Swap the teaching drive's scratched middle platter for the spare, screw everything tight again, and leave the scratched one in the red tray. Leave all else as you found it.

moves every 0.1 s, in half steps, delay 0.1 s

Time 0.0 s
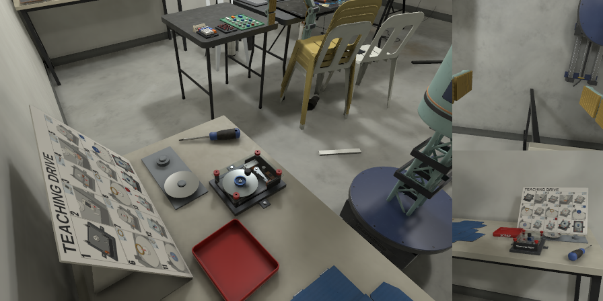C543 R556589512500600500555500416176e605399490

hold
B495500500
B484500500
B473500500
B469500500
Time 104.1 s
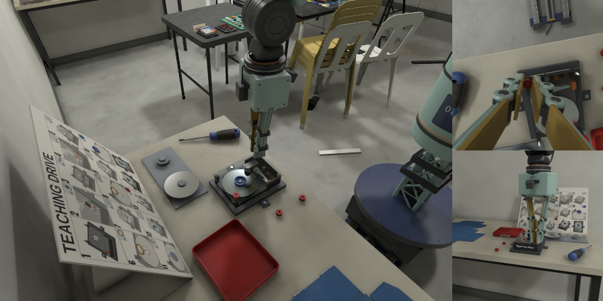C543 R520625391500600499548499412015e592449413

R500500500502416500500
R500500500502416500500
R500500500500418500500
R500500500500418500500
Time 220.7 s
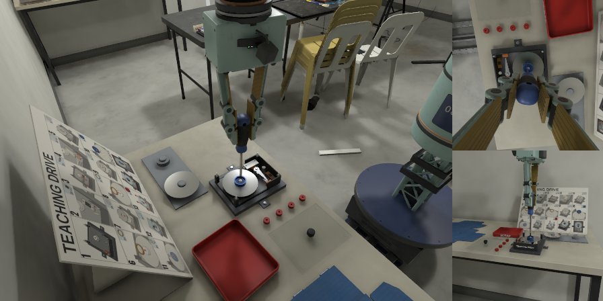C543 R508592368500600500402500482030e600443405

R500508500500512500500
R500510498
R500510500500490500500
R500506500500460500500
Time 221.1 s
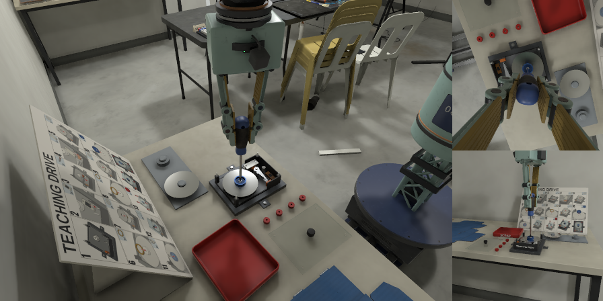C543 R508593368500600500402500481030e599444405

R500504500500432500500
R500504500500420500500
R502504500500416500500
R500504500500416500500
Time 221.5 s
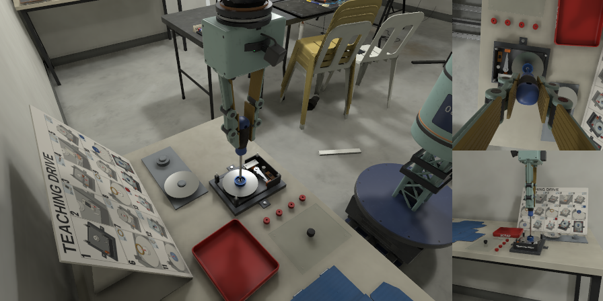C543 R508593368500600500426500433030e599444405

R500504500500416500500
R500504500500416500500
R500504500500418500500
R500504500500418500500
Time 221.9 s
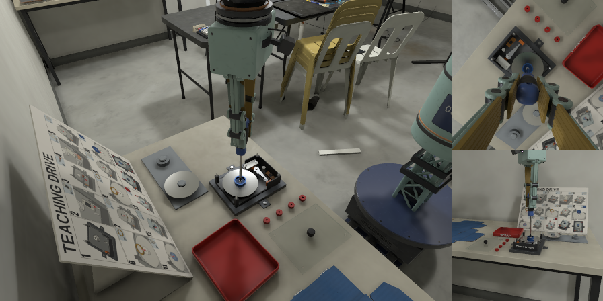C543 R508593368500600500485500401030e599444405

R500504500500416500500
R500504502500416500500
R500504500500416500500
R500504500500416500500
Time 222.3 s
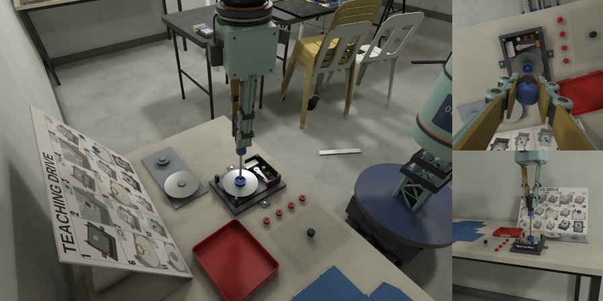C543 R508593369500600500537500407030e599444405

R500504500500416500500
R500504500500416500500
R498504500500416500500
R500504500500416500500
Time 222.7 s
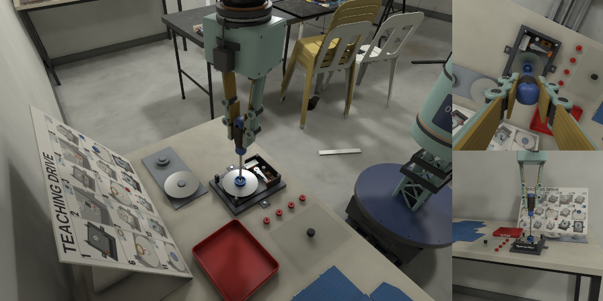C543 R507593369500600500588500453030e599444405

R500504500500418500500
R500504500500418500500
R500504500500416500500
R500504500500416500500
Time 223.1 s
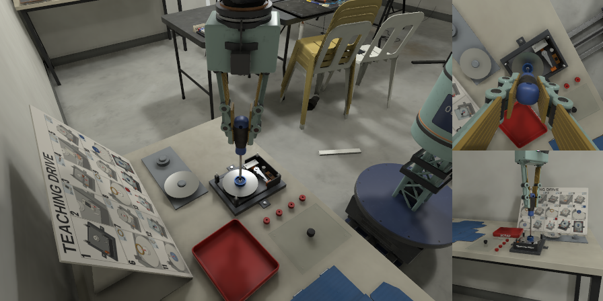C543 R507593369500600500600500504030e599444405

R500504500500416500500
R498504500500416500500
R500504498500416500500
R500504498500416500500
